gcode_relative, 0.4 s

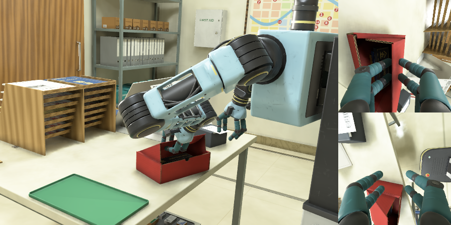R 374 -184 136, 28 -2 -96, -96 8 -28, 46, tips 18 -31 131, 19 31 131, -19 31 131, -19 -31 131. L 449 74 122, 72 -9 -69, 69 -8 72, 11, tips 19 15 129, 19 -12 129, -19 -13 129, -19 15 129. Base. Camera -336 911 516, 67 -70 -23, -72 -70 5

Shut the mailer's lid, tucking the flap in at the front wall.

T1 G91 G1 X29.0 Y-51.8 Z5.9 A-1.0 B-12.2 C0.7 S46.9
T2 G91 G1 X-14.9 Y1.6 Z-10.8 A0.6 B3.6 C0.0 S37.9
T2 M100 (thumb) 0.0 15.7 2.7
T2 M100 (index) 0.0 -19.0 2.5
T2 M100 (middle) 0.0 -17.0 2.2
T2 M100 (ring) 0.0 16.5 2.7
